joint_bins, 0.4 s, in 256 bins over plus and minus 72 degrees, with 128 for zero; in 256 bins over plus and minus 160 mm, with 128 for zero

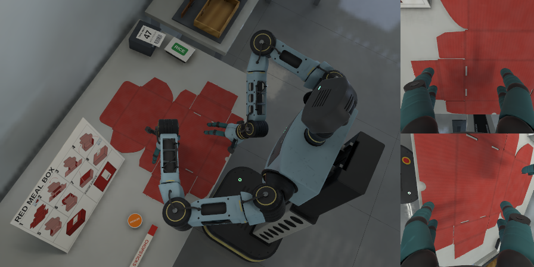R joints 88 14 -125 131 36 -80 122, 322 -19 93, 49 9 -87, 85 15 50, 112, tips 19 -66 131, 19 66 131, -19 66 131, -19 -66 131. L joints 65 39 -79 96 70 -86 150, 475 152 105, 0 0 -100, 7 -100 0, 112, tips 19 66 131, 19 -66 131, -19 -66 131, -19 66 131. Torso joints 740. Base. Camera 229 621 1594, 10 -37 -92, -85 -51 11

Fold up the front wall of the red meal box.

126 127 126 128 125 127 130 211 128 138 128 128 118 128 128 118 128 128 138 128 125 120 125 125 123 129 134 210 128 118 128 128 138 128 128 138 128 128 118 128 128 128 128 128
